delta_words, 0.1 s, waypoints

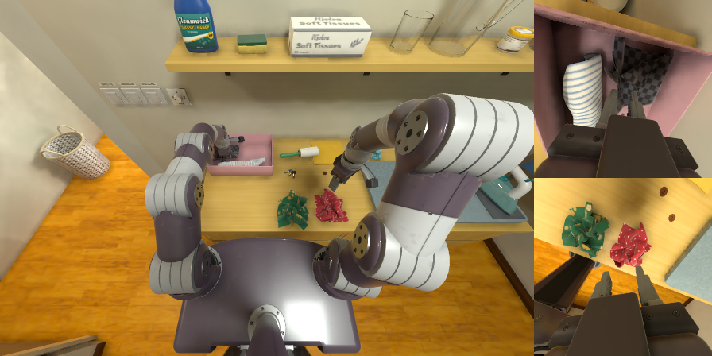R 262 563 338, 0 100 0, 82 0 57, 44. L -206 737 627, 0 95 30, 0 -30 95, 22. Base. Head 0 57. Camera 1675, 0 84 54, 100 0 0

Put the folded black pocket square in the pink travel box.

R right 0 tipaway 0 L up 48 near 4 tipaway 1 B500501500 E500499
